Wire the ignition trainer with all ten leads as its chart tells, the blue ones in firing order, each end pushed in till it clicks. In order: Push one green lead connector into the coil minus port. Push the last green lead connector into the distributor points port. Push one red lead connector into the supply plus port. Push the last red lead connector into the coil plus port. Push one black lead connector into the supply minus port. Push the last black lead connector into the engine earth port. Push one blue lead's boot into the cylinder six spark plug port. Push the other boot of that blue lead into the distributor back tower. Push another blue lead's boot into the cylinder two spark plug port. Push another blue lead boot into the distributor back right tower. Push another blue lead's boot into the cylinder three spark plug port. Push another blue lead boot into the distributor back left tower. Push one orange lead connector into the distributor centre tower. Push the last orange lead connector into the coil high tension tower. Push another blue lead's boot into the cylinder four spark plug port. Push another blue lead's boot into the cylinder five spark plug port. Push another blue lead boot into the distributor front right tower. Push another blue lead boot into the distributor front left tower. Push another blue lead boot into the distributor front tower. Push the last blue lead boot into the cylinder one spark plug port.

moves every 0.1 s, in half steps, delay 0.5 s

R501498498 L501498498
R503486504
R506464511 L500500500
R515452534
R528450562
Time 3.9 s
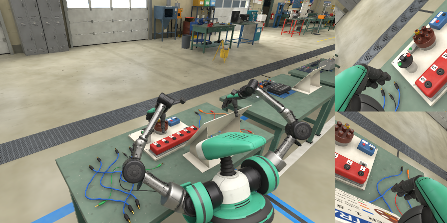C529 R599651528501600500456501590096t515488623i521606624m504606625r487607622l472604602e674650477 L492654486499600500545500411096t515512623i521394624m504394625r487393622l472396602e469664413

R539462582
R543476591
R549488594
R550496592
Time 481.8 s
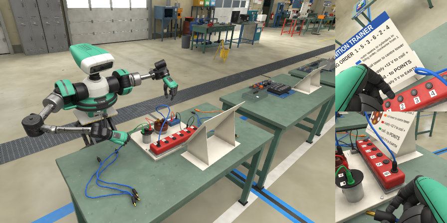C529 R442694511512582556599491492004t516533623i516559624m506545562r489542556l478542551e328659484 L508650564499600499426500568015t515474624i515433625m506456574r490459566l479461560e488640657

R520470571472472476500e541486497
R526476572471472477500t501507498i501494498
R530478572471472477500t501508498i501492498
R536478570472472476500t499504499i500497499
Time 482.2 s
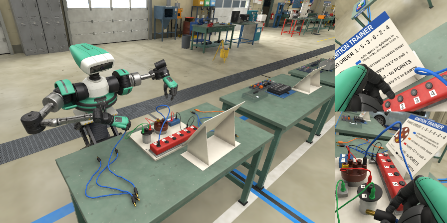C529 R443683525516590540596476516004t516533623i516559624m506545562r490543556l478542551e330654484 L508650564499600499426500568015t515474624i515433625m506456574r490459566l479461560e488640657

R538482569472472476500t499503500i500498500
R541484563471474477500t498494503i499507503m500499512r500497510l501497509
R529490538482484487500t499497503i499504503e544484510
R510496511494494495500t499499502i500501502
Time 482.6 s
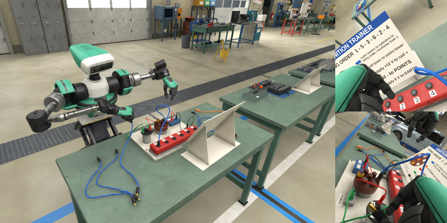C529 R449677539525594523585467542000t517538622i517554623m506545562r490543556l478542551e341651483 L508650564499600499426500568015t515474624i515433625m506456574r490459566l479461560e488640657

Rt499505500i500496500
R496502498t500506500i501494500
Rt500506500i501495500
Rt500502499
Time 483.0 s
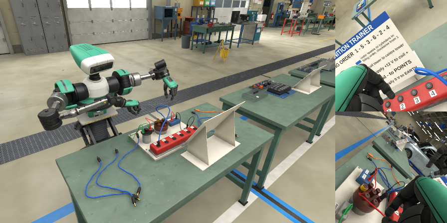C529 R457674551535593511571466562000t515536624i516558625m506543571r490540564l479539557e354648485 L508650564499600499426500568015t515474624i515433625m506456574r490459566l479461560e488640657

R498498499500504500500t500504498i500496498
R491496491501514503500t500497499i499502499
R480494477504524506500t500489500i499511500
R461488455506534507500t500485500i499515500
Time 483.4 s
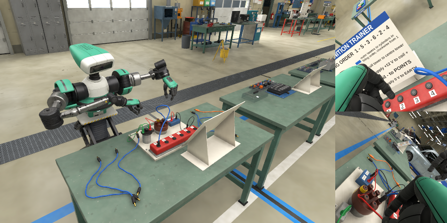C529 R457674551536593511570466562000t515541625i517554626m506544574r490540566l479539560e353648485 L508650564499600499426500568015t515474624i515433625m506456574r490459566l479461560e488640657

R447484440506540510500
R441482432506542510500t500493500
R440482430505542509500e419484499
R439480427504540511500e416478505
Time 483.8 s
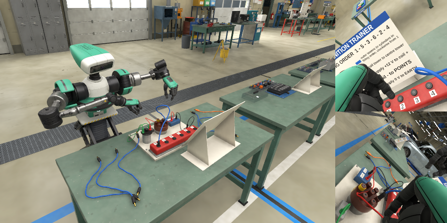C529 R455673549535593508577467555000t515538624i516556625m506544574r490540566l479539560e351647485 L508650564499600499426500568015t515474624i515433625m506456574r490459566l479461560e488640657

R440482425506540511500
R440480425506540510500
R437482426506540510500
R439480427504540511500
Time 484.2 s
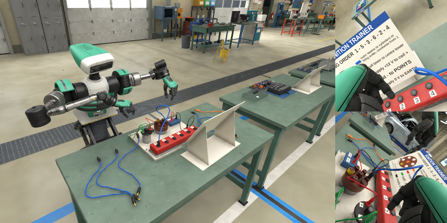C529 R443670534531595502591469527015t515526624i516568625m506544574r490540566l479539560e334644483 L508650564499600499426500568015t515474624i515433625m506456574r490459566l479461560e488640657

R440482425504542511500
R440482425506542511500
R440480425506540511500
R440480425506540511500
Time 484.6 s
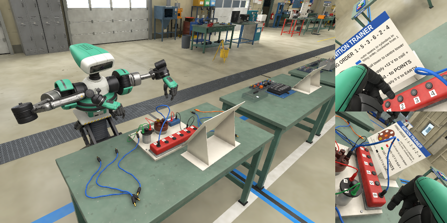C529 R431666520526597499597474501016t515525624i516568625m506544574r490540566l479539560e321642485 L508650564499600499426500568015t515474624i515433625m506456574r490459566l479461560e488640658

R439480423505540509500
R437480422505540509500
R437480422504538511500
R437480422506538511500e478496514
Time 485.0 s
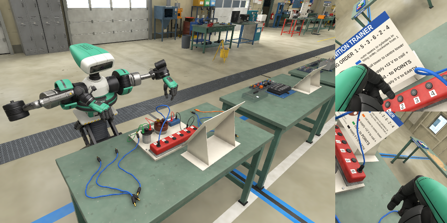C529 R416662502518598496593482467016t515525624i516568625m506544574r490540566l479539560e305641491 L508650564499600499426500568015t515474624i515433625m506456574r490459566l479461560e488640658

R438480420506538510500e482496514 L500500500
R438478420505536509500e488498512
R439482423505536509500e492500507
R446484432503532508500e498500504
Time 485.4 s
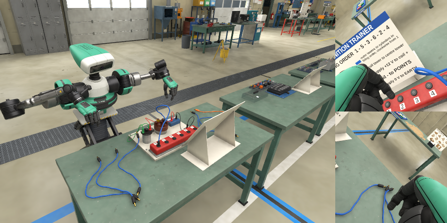C529 R402658486510599496580489441016t515525624i516568625m506544574r490540566l479539560e297642495 L508650564499600499426500568015t515474624i515433625m506456574r490459566l479461560e488640657

R456484444501526507500e499498502
R468488460502514505500e499498502
R479492475501506503500
R490496489
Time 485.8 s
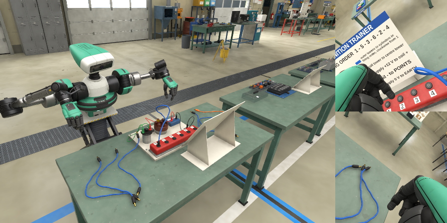C529 R388654469504600499562497421016t515525624i516568625m506544574r490540566l479539560e294641497 L508650564499600499426500568015t515474624i515433625m506456574r490459566l479461560e488640658

R497498496
hold
hold
hold
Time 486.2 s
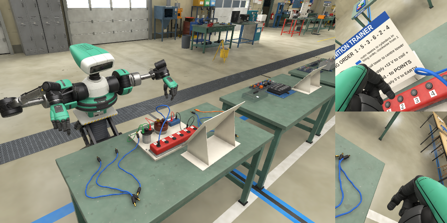C529 R381652460500600501551500414016t515525624i516568625m506544574r490540566l479539560e293641498 L508650564499600499426500568015t515474624i515433625m506456574r490459566l479461560e488640657

hold
B504499500
B512498500
B521497500
B527496500
B529496500
B526496500
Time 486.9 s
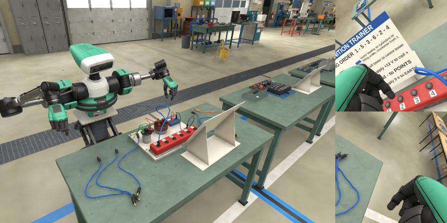C529 R380651460500600500551500414016t515525624i516568625m506544574r490540566l479539560e293641497 L508650564499600499426500568015t515474624i515433625m506456574r490459566l479461560e488640657

B518497500
B508498500
hold
hold
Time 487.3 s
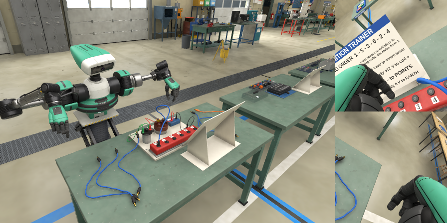C529 R385652451500600500551500414016t515525624i516568625m506544574r490540566l479539560e299641488 L513650556499600499426500568015t515474624i515433625m506456574r490459566l479461560e494640648

hold
hold
hold
hold
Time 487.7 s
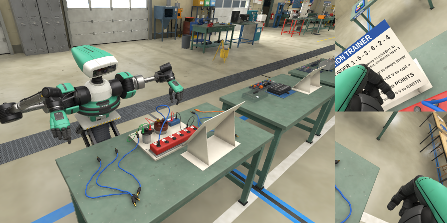C529 R389652445500600501551501414016t515525624i516568625m506544574r490540566l479539560e301641484 L516651550499600500426500568015t515474624i515433625m506456574r490459566l479461560e496640644

hold
L505506485494494504500i500499500
L513516462489488506500
L519530436485486508500
